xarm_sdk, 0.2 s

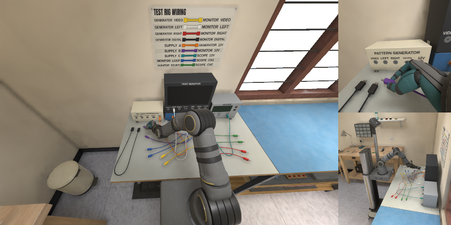R 543 293 55, 18 73 -66, 97 -24 0, 1, tips 13 30 104, 13 51 105, 6 37 56. Base. Head -3 45. Camera 21 155 718, 71 -4 -71, -5 -100 0
arm.set_servo_cartesian([542.6, 293.4, 55.1, -179.8, -48.9, 76.0])
arm.set_gripper_position(9)
arm.move_thumb(12.8, 30.5, 104.0)
arm.move_index(13.1, 50.7, 104.8)
arm.move_middle(5.5, 37.1, 56.0)
base.move(0.0, 0.0, 0.0)
head.move(-3.0, 44.9)

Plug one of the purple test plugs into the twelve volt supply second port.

arm.set_servo_cartesian([551.2, 334.6, 106.9, -179.8, -54.8, 75.9])
arm.set_gripper_position(0)
arm.move_thumb(13.2, 37.1, 101.9)
arm.move_index(14.2, 44.0, 102.7)
arm.move_middle(5.5, 37.1, 54.3)
head.move(-3.2, 44.9)
